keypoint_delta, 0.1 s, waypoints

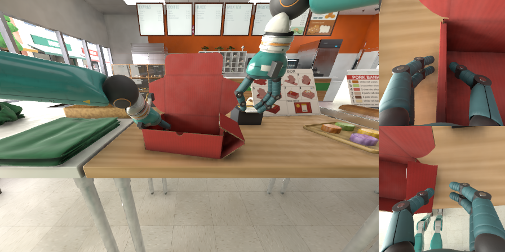R 189 88 376, -1 95 30, 100 1 -2, 29, tips 0 -24 145, 12 23 147, -12 23 146. L -119 198 454, 14 70 70, 98 3 -22, 29, tips 0 24 145, 12 -23 146, -12 -22 147. Base. Head 0 22. Camera 228, 0 37 93, 100 0 0

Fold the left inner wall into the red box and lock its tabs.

R500499502504500500495500500t500500499i500501500m500500500 L499513500499499503499498502t500499500i500500500m500500500 B500500500 E500501
